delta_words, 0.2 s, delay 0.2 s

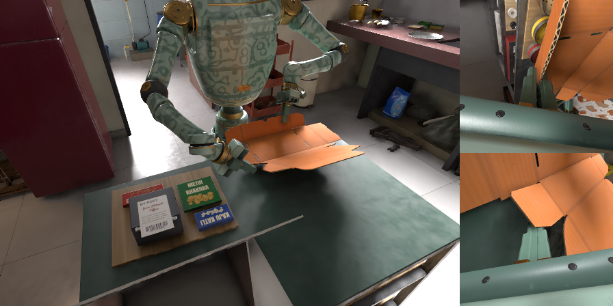R 62 560 635, 72 66 21, 61 -75 26, 0. L 216 550 932, -20 78 -60, 32 -52 -79, 3. Base. Camera 1412, -1 61 79, 100 2 0

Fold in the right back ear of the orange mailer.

R right 22 up 38 away 54 tipnear 3 ccw 5 tipleft 24 open 1 L left 1 up 1 near 1 tipleft 1 close 3 B500500500
